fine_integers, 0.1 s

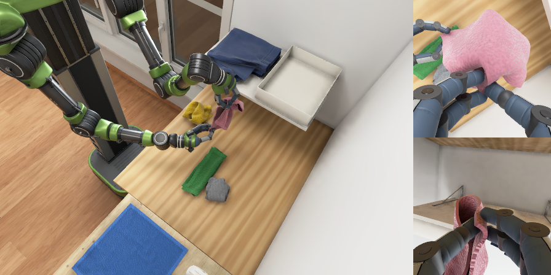R 592 190 213, 26 96 -12, -95 22 -23, 0, tips 0 -8 147, 12 6 148, -12 7 148. L 639 217 417, 19 15 -97, 58 79 23, 0, tips 0 11 144, 12 -6 147, -12 -1 146. Base. Camera 961 -372 1241, -30 43 -85, 77 64 5
59248,19005,21296,-12227,12552,7993,0,0,-834,14672,1152,644,14786,-1152,682,14762,63865,21746,41711,9413,28413,2989,0,0,1070,14399,1151,-616,14660,-1152,-63,14560,0,0,0

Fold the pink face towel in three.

59224,18980,21320,-12225,12550,7994,0,0,2566,12372,1152,-2156,13186,-1151,-2049,13201,63868,21759,41719,9425,28403,3006,0,0,-1727,12701,1151,1825,13345,-1151,2089,13271,-17,2,-1
